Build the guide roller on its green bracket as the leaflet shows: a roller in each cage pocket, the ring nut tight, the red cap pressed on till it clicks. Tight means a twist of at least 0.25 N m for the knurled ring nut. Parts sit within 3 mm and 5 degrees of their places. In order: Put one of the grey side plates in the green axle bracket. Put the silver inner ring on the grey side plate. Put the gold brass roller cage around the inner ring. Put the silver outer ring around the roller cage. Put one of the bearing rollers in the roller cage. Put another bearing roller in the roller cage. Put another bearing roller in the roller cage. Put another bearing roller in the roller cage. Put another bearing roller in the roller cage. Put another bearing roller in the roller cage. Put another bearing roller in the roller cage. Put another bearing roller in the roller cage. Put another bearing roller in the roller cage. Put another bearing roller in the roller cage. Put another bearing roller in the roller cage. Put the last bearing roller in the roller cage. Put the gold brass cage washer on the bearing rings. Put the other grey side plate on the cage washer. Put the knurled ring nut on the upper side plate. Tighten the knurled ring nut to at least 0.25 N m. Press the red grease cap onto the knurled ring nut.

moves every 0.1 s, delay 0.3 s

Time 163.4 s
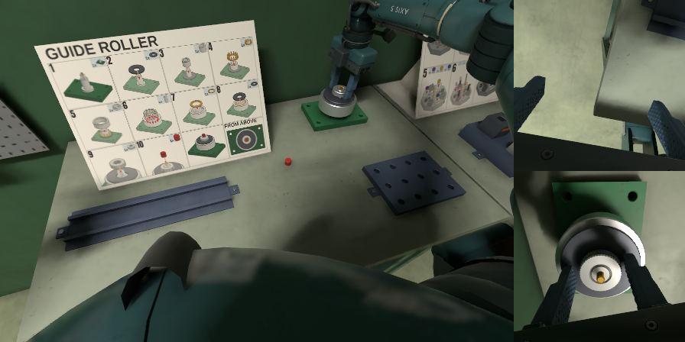C551 R558602397501600499553499415051e580536327 L396587270500600500595500530110e369540200 E483552

R500500500500470500500
hold
hold
R500500500500500500483
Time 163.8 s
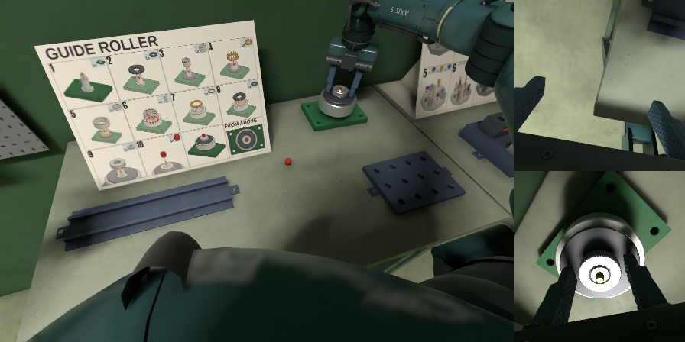C551 R558602397501600499595499470051e580537327 L396587270500600501595500530110e369540200 E483552

hold
hold
hold
R500500500500504500500
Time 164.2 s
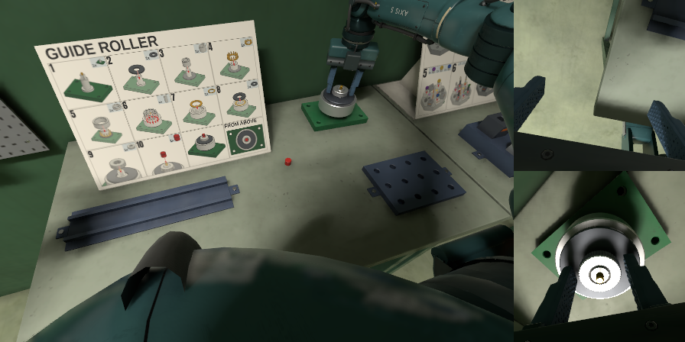C551 R558602397501600499598499480051e580538327 L396587270500600501595500530110e369540200 E483552

R500500500500521500500
R500500500500539500500
R500500500500548500490
R499500500500549500500e499496500
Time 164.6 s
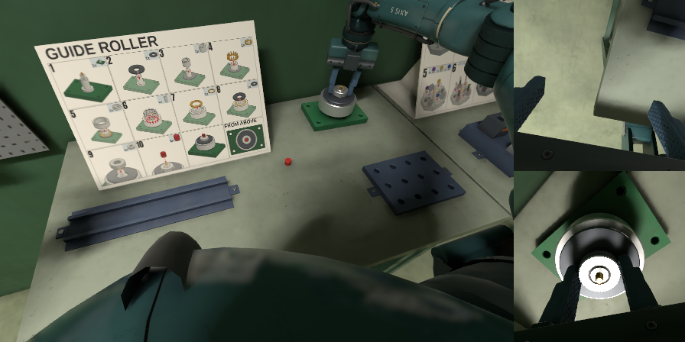C551 R558602397501600499598499478041e580538327 L396587270500600501595500530110e369540200 E483552

R499500500500549500500
R499500500500550500500
R499500501500550500500
R499500501500550500500
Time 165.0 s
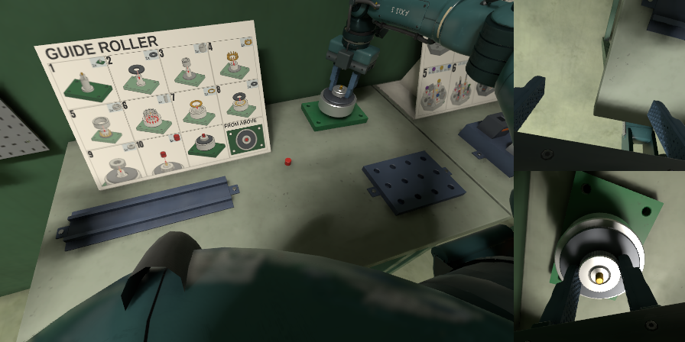C551 R558602397501600499566499425040e580537327 L396586270500600500595500530110e369540200 E483552

R499500501500550500500
R499500501500550500500
R499500501500550501500
R499500501500546501500e498496501
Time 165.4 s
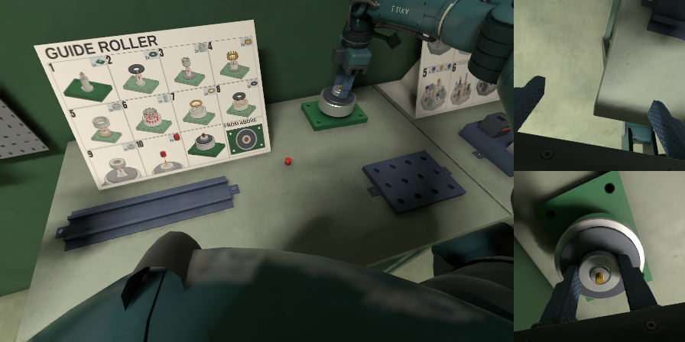C551 R558602397502600499490499400040e580536327 L396586270500600501595500530110e369540200 E483552

R499500501500530501500
hold
R499500502500502500500
hold
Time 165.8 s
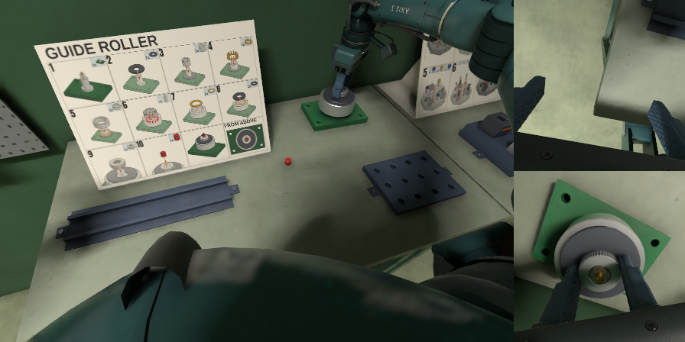C551 R558602397501600499434500425040e579535327 L396586270500600501595500530110e369540200 E483552

hold
R499500502501499500510
hold
R500500501
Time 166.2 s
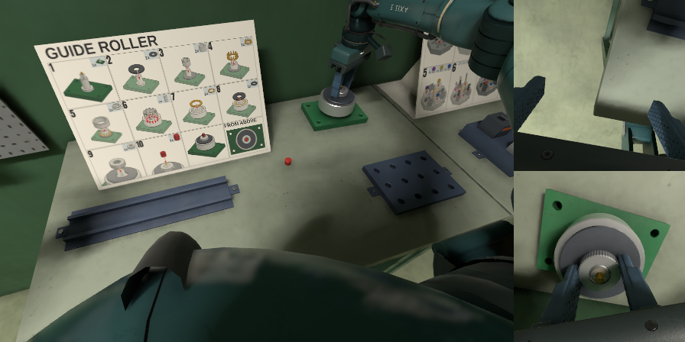C551 R558602397502600499427500432040e579535327 L396586270500600501595500530110e369540200 E483552

hold
R501500500500497501500
R500500500500480500500
R500500500500462500500
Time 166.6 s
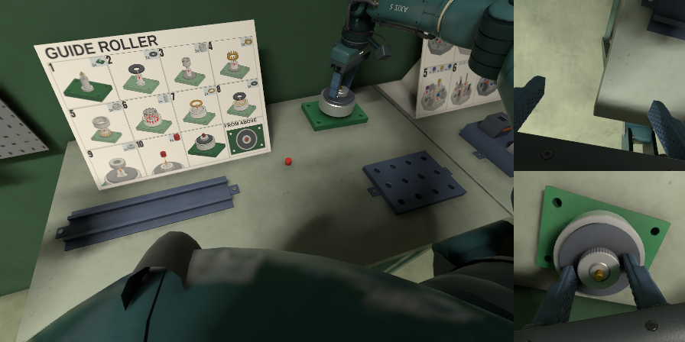C551 R558602397502600499427501432050e579535327 L396586270500600500595500530110e369540200 E483552

R500500500500452500500
R501500500500450500500
R500500500500450500500
R500500500500450500500
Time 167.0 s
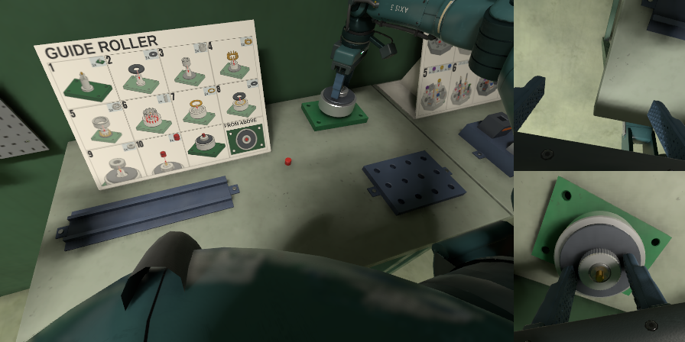C551 R558602397501600499456500410050e579536327 L396586270500600500595500530110e369540200 E483552

R500500500500450500500
R500500500500450500500
R500500500500450500500
R500500500500450500500
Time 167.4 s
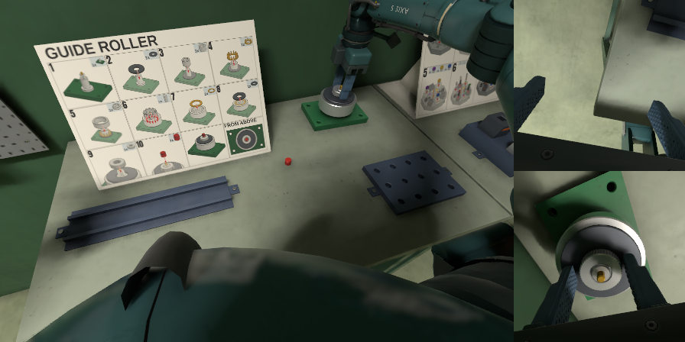C551 R558602397501600499519499402050e579536327 L396586270500600501595500530110e369540200 E483552

R500500500500451500500e500499499
R500500500500454500500
R500500500500470500500
hold
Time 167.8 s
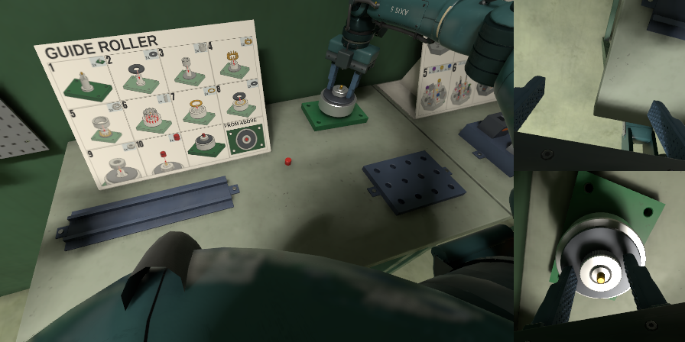C551 R558602397501600499585499447050e580537327 L396586270500600501595500530110e369540200 E483552

hold
R499500500500500500484
hold
hold
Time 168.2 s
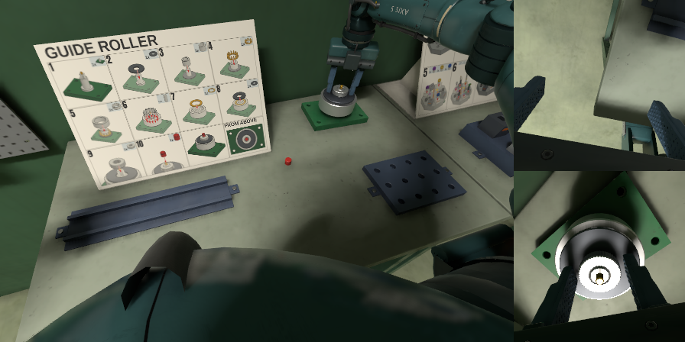C551 R558602397501600499598499479050e580537327 L396586270500600500595500530110e369540200 E483552

hold
R500500500500504500500
R500500500500520500491
R500500500500538500500
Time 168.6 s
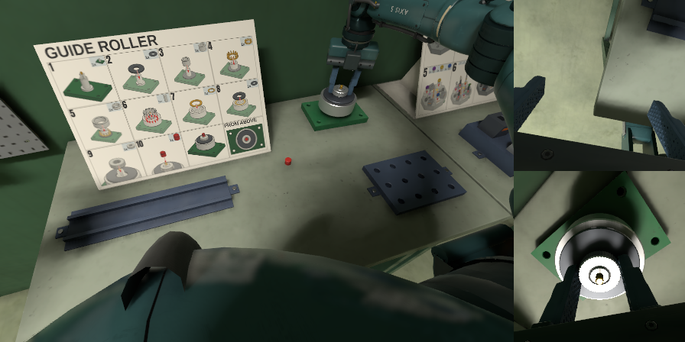C551 R558602397501600499598499480040e579537327 L396586270500600501595500530110e369540200 E483552

R499500500500548500500
R499500500500550500500
R499500500500550500500
R499500500500550500500e499496500
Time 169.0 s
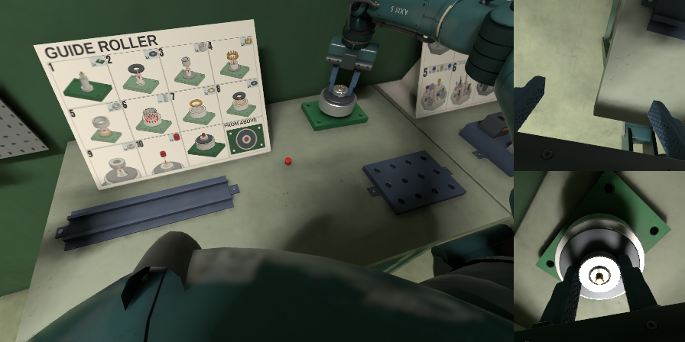C551 R558602397501600499584498446040e580537327 L396586270500600501595500530110e369540200 E483552

R499500500500550500500
R499500501500550500500
R499500501500550500500
R499500501500549500500
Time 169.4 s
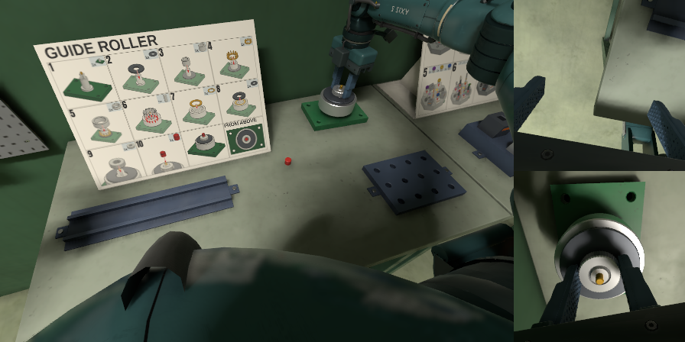C551 R558602397501600499526499403040e580536327 L396586270500600501595500530110e369540200 E483552

R499500501500550500500
R499500501500547500500
R499500502500530500500
hold
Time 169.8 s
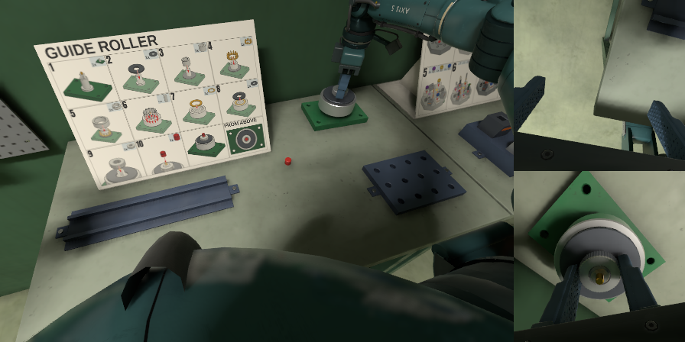C551 R558602397501600499464500407040e580536327 L396586270500600501595500530110e369540200 E483552

hold
hold
R499500502500500501510
hold
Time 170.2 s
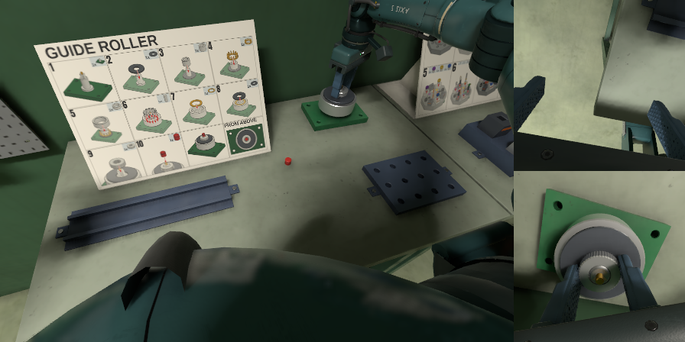C551 R558602397502600499427500432040e579535327 L396586270500600501595500530110e369540200 E483552

R500500501500500500500
hold
R501500500500489500500
R500500500500469500500
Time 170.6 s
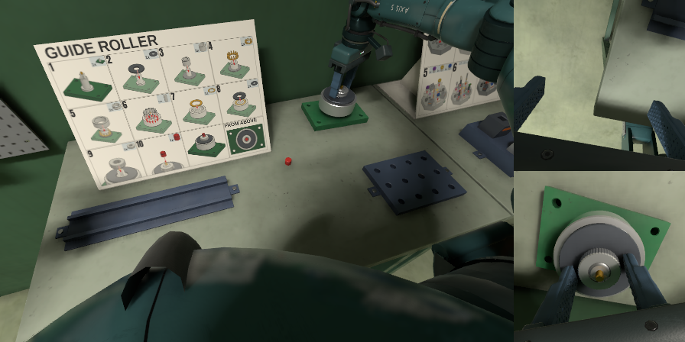C551 R558602397501600499427500432050e579536327 L396586270500600500595500530110e369540200 E483552

R500500500500455500500e500498499
R500500500500451500500
R500500500500451500500
R500500500500451500500
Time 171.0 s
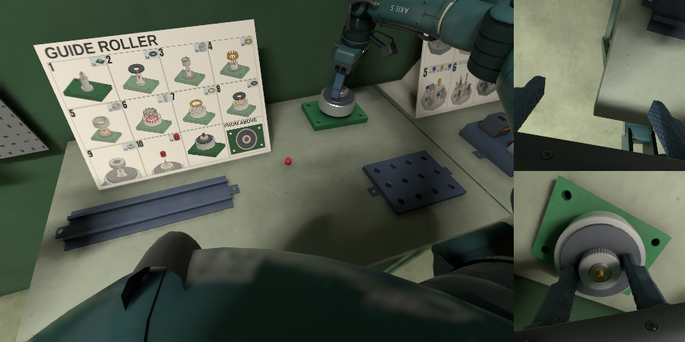C551 R558602397501600499457500410050e579536327 L396586270500600501595500530110e369540200 E483552

R500500500500450500500
R500500500500450500500
R500501500500450500500
R500500500500450500500
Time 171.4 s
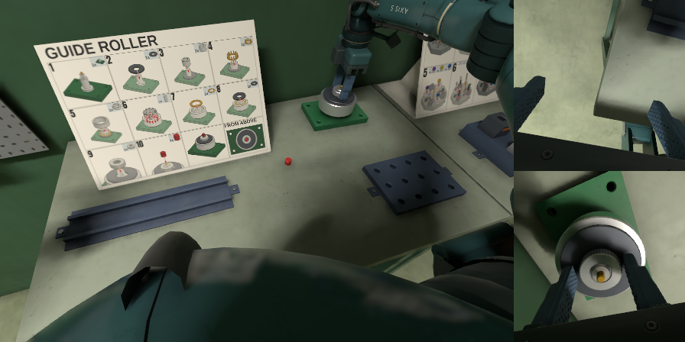C551 R558602397501600499519499402050e579536327 L396586270500600500595500530110e369540200 E483552

R501500500500450500500
R500500500500450500500
R500500500500461500500
R500500499500480500500
